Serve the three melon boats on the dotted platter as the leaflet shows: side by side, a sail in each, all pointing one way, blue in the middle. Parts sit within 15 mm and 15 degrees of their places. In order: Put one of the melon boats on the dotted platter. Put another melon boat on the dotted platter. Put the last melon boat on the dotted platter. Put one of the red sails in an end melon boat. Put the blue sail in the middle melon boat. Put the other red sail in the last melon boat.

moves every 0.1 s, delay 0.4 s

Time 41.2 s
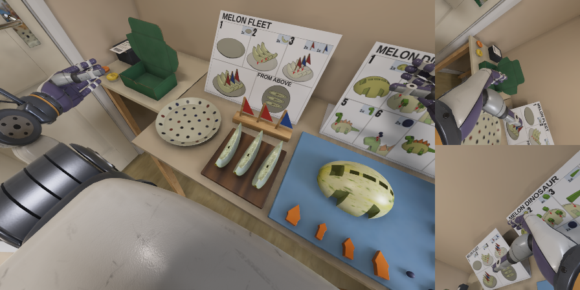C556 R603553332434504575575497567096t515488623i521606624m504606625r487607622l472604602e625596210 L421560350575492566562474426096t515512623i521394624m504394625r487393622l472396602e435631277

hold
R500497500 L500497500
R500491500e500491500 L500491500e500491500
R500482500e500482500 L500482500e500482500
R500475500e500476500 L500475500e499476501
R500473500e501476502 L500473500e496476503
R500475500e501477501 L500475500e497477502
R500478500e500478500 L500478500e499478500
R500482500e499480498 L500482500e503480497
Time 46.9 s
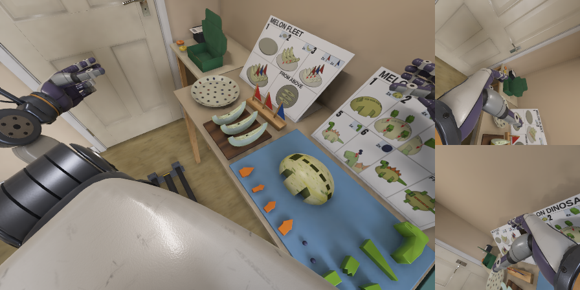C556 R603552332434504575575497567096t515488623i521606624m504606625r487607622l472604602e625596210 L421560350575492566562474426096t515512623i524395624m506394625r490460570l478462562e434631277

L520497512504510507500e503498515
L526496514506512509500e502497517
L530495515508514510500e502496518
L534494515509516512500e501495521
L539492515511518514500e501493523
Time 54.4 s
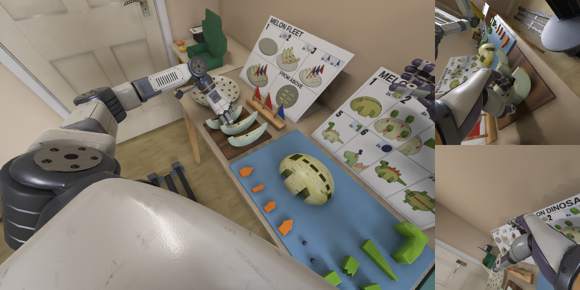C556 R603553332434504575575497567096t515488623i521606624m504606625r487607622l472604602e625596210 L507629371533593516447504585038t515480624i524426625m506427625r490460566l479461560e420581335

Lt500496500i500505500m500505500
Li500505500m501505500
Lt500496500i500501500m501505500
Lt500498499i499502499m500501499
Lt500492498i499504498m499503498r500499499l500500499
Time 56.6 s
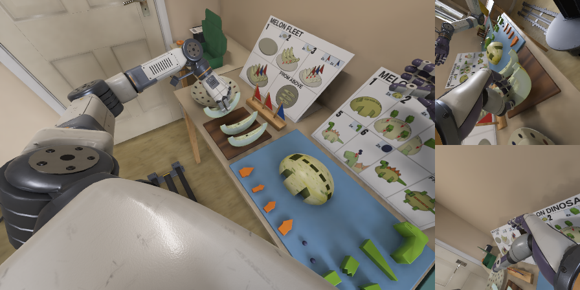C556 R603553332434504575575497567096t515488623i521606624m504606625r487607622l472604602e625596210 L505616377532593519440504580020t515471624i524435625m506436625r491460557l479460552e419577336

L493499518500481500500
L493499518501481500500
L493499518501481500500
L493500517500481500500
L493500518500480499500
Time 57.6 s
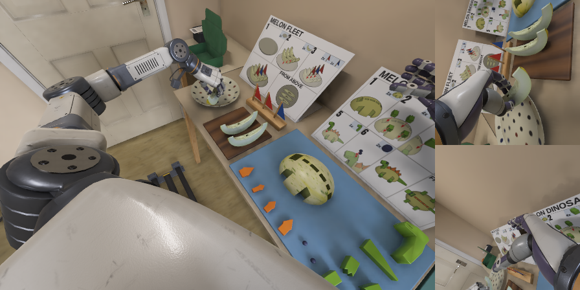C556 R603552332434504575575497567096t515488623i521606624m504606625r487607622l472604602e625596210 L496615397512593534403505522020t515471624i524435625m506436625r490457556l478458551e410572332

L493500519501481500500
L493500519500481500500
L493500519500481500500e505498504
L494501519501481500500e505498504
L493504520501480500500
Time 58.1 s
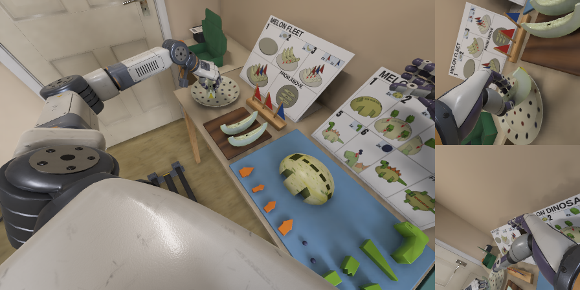C556 R603552332434504575575497567096t515488623i521606624m504606625r487607622l472604602e625596210 L491615407500593537401504488020t515471624i524435625m506436625r490457556l478458551e409571332

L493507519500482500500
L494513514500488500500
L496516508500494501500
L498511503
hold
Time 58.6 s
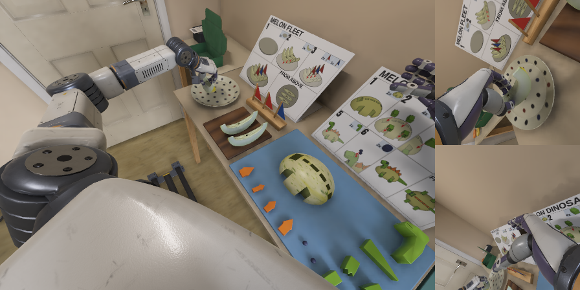C556 R603552332434504575575497566096t515488623i521606624m504606625r487607622l472604602e625596210 L487616417487593535411505455020t515471624i524435625m506437625r490457556l478458551e412571334

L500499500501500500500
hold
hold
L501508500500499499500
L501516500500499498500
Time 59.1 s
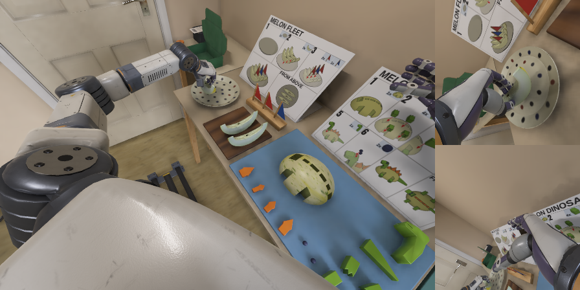C556 R603552332434504575575497567096t515488623i521606624m504606625r487607622l472604602e625596210 L486621420484593533415504448020t515471624i524435625m506436625r490457556l478458551e415573335

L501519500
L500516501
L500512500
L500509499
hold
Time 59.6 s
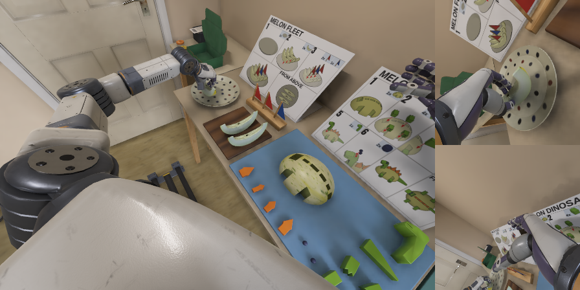C556 R603552332434504575575497567096t515488623i521606624m504606625r487607622l472604602e625596210 L486625420485593534415506447020t515471624i524435625m506436625r490457556l478458551e415575334

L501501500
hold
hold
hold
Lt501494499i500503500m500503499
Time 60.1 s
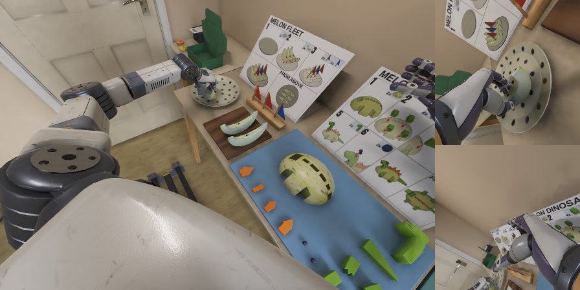C555 R603552332434504575575497567096t515488623i521606624m504606625r487607622l472604602e625596210 L486630420485593534415506447020t515471624i524435625m506436625r490457556l478458551e415577334

Lt501500500i500500501m500501500
Lt500502500i500498500m500498500
Lt500504500i500496500m500495500
Li500496499
hold
Li500498500m500497500r500502502l500501501
Lr500502506l501502505
Lt500501500r500500505l500502504
Lr500501504l501502504
Lr500500502l500501504
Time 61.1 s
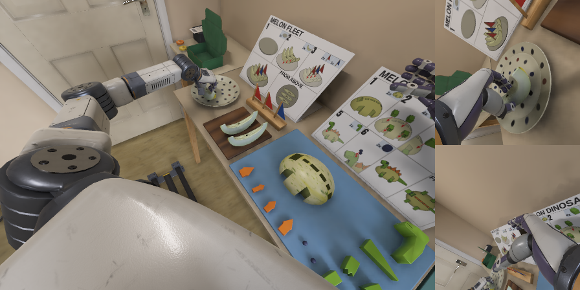C556 R603552332434504575575497567096t515488623i521606624m504606625r487607622l472604602e625596210 L486630420485593534415506447029t515476624i524431625m506432625r490457556l478458551e416577334

Lr500500502
L500492500r500500502
L500478500r500500502l501500502
L502466496500502500500r500500502
L507461488499506500500r500500502
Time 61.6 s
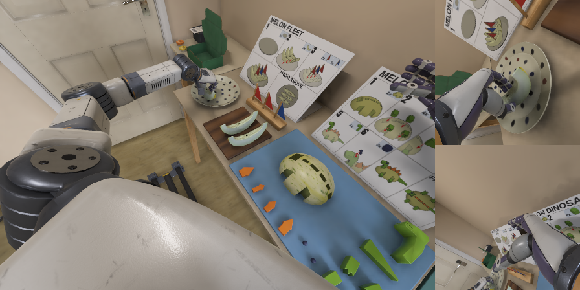C556 R603552332434504575575497567096t515488623i521606624m504606625r487607622l472604602e625596210 L486630420485593534415506447032t515477624i524430625m506429625r490459562l479461556e416577334

L510467481500511500500
L513479478500516500500r500501501
L513491477500518500500
L514497477500519500500
L513500476500520500500
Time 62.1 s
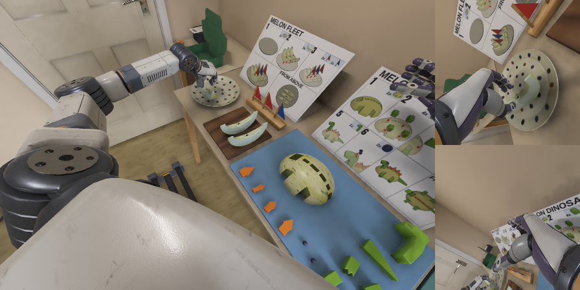C556 R603552332434504575575497567096t515488623i521606624m504606625r487607622l472604602e625596210 L487618418487593534413506450032t515477624i524430625m506429625r490459565l479461560e414573334

L513500476499520500500
L513500476499520500500e499497500
L514500476500520500500
L514500477500520500500
L514500477500520500500
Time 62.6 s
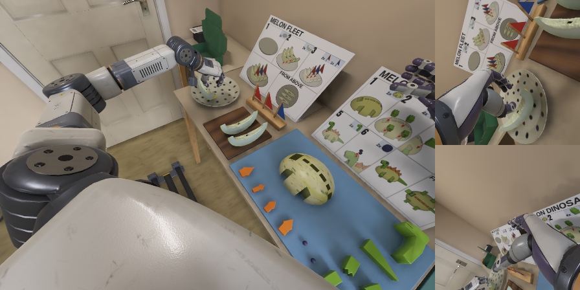C556 R603552332434504575575497567096t515488623i521606624m504606625r487607622l472604602e625596210 L495613406498593537402506480032t515477624i524430625m506429625r490460566l479461560e410571333

L514500477500520500500
L514500477500519500500
L514500476499520500500
L514500476499520500500
L514500477500520500500
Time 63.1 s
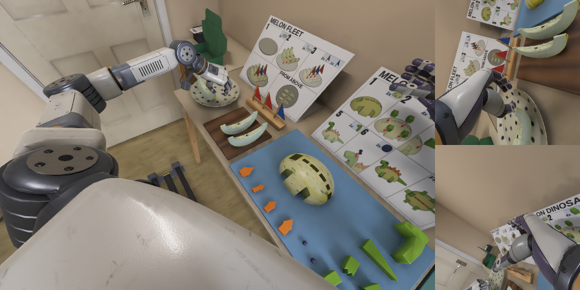C556 R603553332434504575575497567096t515488623i521606624m504606625r487607622l472604602e625596210 L503613394511593536401505516032t515477624i524430625m506429625r490460566l479461560e411571333

L514500477500520500500
L514500477500520501500
L514501477500519501500
L514502477500519500500
L514503478499519500500
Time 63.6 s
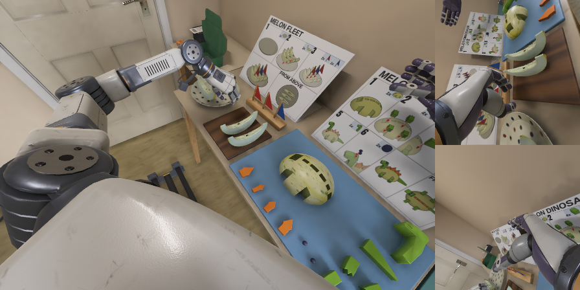C556 R603552332434504575575497567096t515488623i521606624m504606625r487607622l472604602e625596210 L511613382523593530413505550032t515477624i524430625m506429625r490460566l479461560e415574335

L514504479500519500500
L512504482500517500500
L508504487500512500500e511501504
L504502493
hold
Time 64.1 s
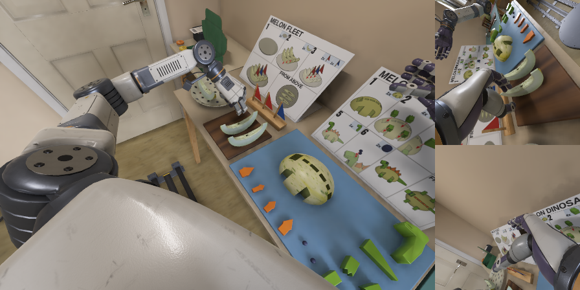C555 R603552332434504575575497567096t515488623i521606624m504606625r487607622l472604602e625596210 L518613369531593521436505577032t515477624i524430625m506429625r490460566l479461560e423577338

L500500500
hold
hold
hold
L500511500500501500500t500503500i500497500m500497500
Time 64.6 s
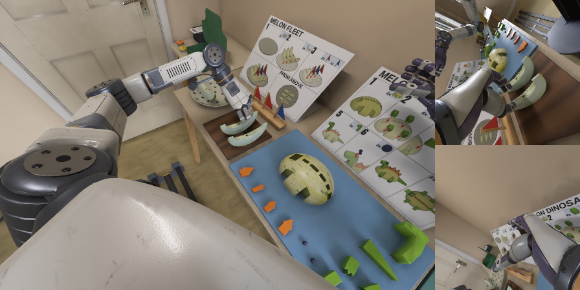C556 R603552332434504575575497567096t515488623i521606624m504606625r487607622l472604602e625596210 L522615363534593515450504587032t515477624i524430625m506429625r490460566l479461560e427578339

L500521500
L500527500
L499526500
L499522500
L500516500
L500508500
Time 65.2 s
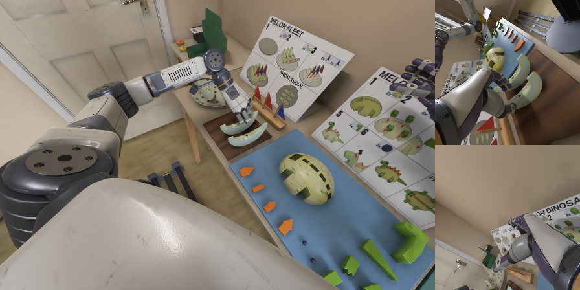C556 R603552332434504575575497567096t515488623i521606624m504606625r487607622l472604602e625596210 L522620364535593515451504587037t514479624i524427625m506427625r490460566l479461560e428580339

L500503500
hold
hold
Lt501495500i500505500m500505500
hold
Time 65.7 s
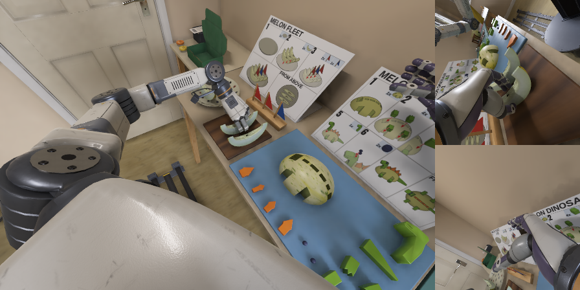C556 R603552332434504575575497567096t515488623i521606624m504606625r487607622l472604602e625596210 L522629363535593515451504587038t514480624i524427625m506426625r490460566l479461560e428584337

Li500505500m500505500
Lt500497500i500505500m500505500
Lt500497500i500505500m500505500
Li500505500m500505500
Lt500497501i500499500m500505500
Lt500501501m500505500
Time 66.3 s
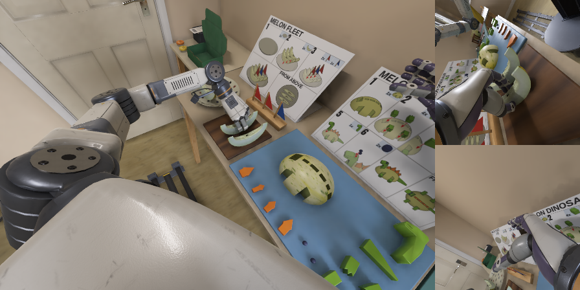C556 R603552332434504575575497567096t515488623i521606624m504606625r487607622l472604602e625596210 L522629364535593515451504587028t515475624i524432625m506432625r490460566l479461560e428584337

Lt500497499i499504499m500501499
Lt501491498i499507499m500503498r500499498l500499498
Lt501485496i499509498m500505497r500500497l500500497
Lt501486496m500506497l501500497
Lt501485496i499509498m500507498r500500497l501500497
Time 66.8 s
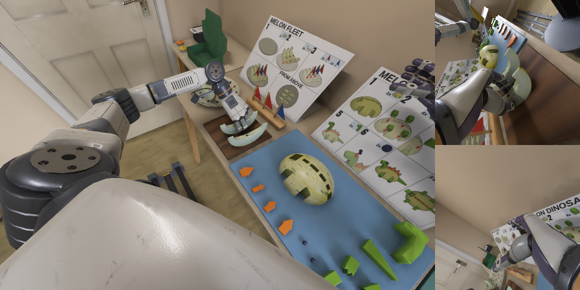C555 R603552332434504575575497567096t515488623i521606624m504606625r487607622l472604602e625596210 L522629364535593515451504587024t515474625i524433626m506437626r490460566l479461560e428584337

Lr500500497
Lm499507498l500500498
Lr500500497l500500498
hold
L500499500r500499497l500499498
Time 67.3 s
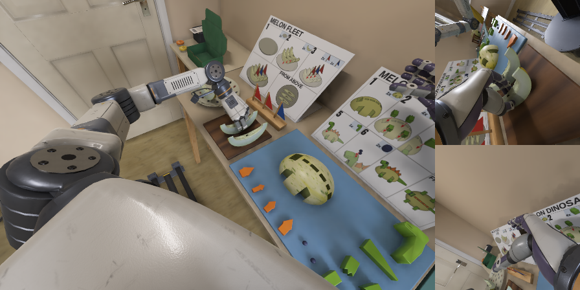C555 R603552332434504575575497567096t515488623i521606624m504606625r487607622l472604602e625596210 L522629364535593515451504587020t515472624i524436626m507437625r490460562l479461556e428584337

L500492500
L500482501
L499470503r499499499l500499499
L497464507500499500500e498483506
L493466517500494500500
L490476525500488500500r500499499l500499499
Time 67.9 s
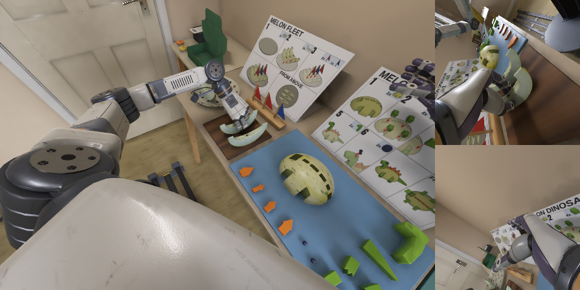C556 R603553332434504575575497567096t515488623i521606624m504606625r487607622l472604602e625596210 L522627363535593515451504587020t515472624i524437626m506438625r491459558l479460553e428583337

L489486528499484500500
L490494526500482500500
L492499523500481500500
L491500522500481500500
L491499522500481500500
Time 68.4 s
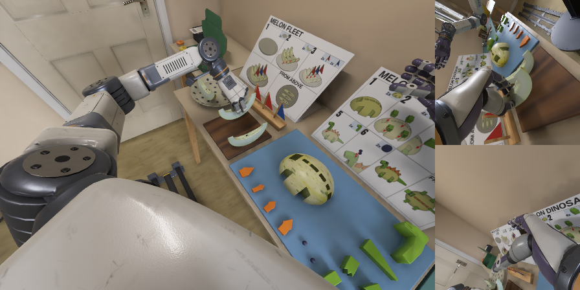C556 R603553332434504575575497567096t515488623i521606624m504606625r487607622l472604602e625596210 L519612372533593519441504581020t515472624i524437626m506438625r490458557l478458551e426577339

L491499524501481500500
L491499524501481500500
L492500523500481500500
L492499523500481500500
L492499523501481500500
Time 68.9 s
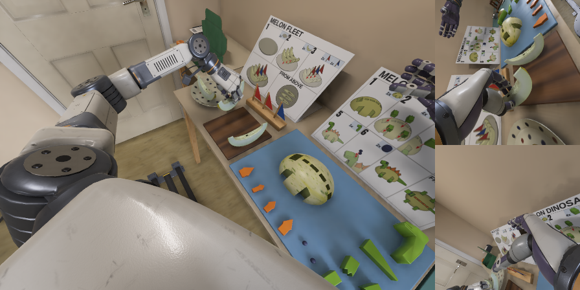C556 R603553332434504575575497567096t515488623i521606624m504606625r487607622l472604602e625596210 L514611384524593528418505557020t515472624i524437626m506438625r490458556l478458551e421575338

L491499523501481500500e495493500
L491500523500481500500
L491499524500481500500
L492499524501481500500
L492499523501481500500
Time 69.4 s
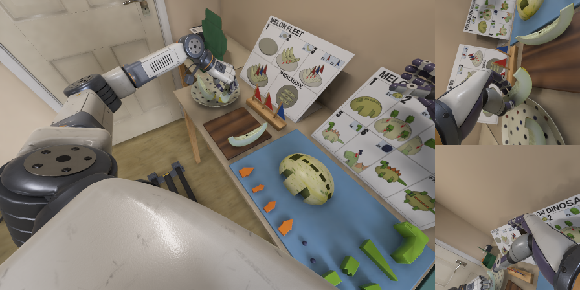C556 R603553332434504575575497567096t515488623i521606624m504606625r487607622l472604602e625596210 L509611397513593535403504525020t515472624i524437626m506438625r490458556l478458551e419574337

L492500523500482500500
L492499523500482500500
L492500524501481500500
L492501524501481500500
L492504524500481500500
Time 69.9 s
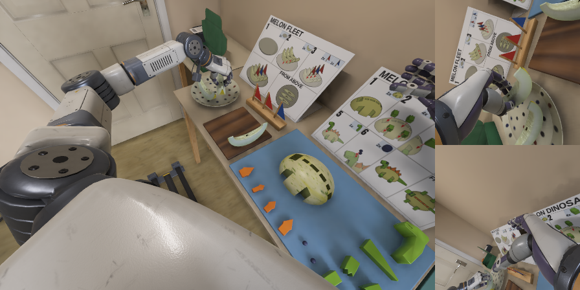C556 R603552332434504575575497567096t515488623i521606624m504606625r487607622l472604602e625596210 L503611409501593537400504491020t515472624i524437626m506438625r490458556l478458551e418571337

L492509522500482500500
L493515521501484500500
L495518514501490501500
L498518506
L499512501500499500500
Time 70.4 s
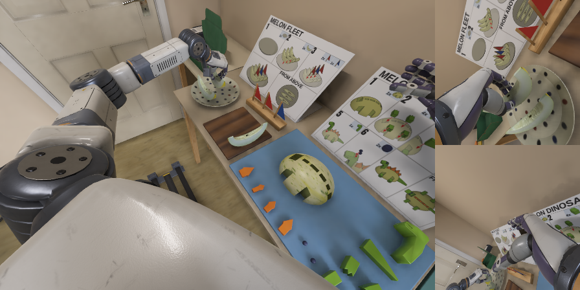C556 R603552332434504575575497566096t515488623i521606624m504606625r487607622l472604602e625596210 L498612422489593535409504459020t515472624i524437626m506438625r490458556l478458551e422572339

hold
hold
hold
hold
L500509501
